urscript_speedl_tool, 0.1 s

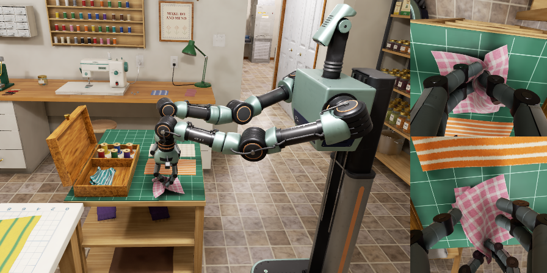R -142 633 1189, -2 100 -2, 100 2 1, 42, tips 0 -30 145, 12 29 146, -12 29 146. L -129 667 1089, -2 100 5, -99 -2 -12, 0, tips 0 7 146, 12 -4 148, -12 -4 147. Base. Camera 1582, 1 40 92, 100 -3 0

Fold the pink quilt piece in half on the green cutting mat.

speedl(in_tool([-0.002, -0.014, 0.011, 0.00, 0.00, 0.00]), a=5) # right
rq_move(170) # right
set_thumb([0.000, 0.000, 0.000]) # right
set_index([0.000, 0.000, 0.000]) # right
set_middle([0.000, 0.000, 0.000]) # right
speedl(in_tool([0.002, 0.014, 0.011, 0.00, 0.00, 0.00]), a=5) # left
rq_move(255) # left
set_thumb([0.000, 0.000, 0.000]) # left
set_index([0.000, 0.000, 0.000]) # left
set_middle([0.000, 0.000, 0.000]) # left
set_base([0.128, 0.008, 0.00])
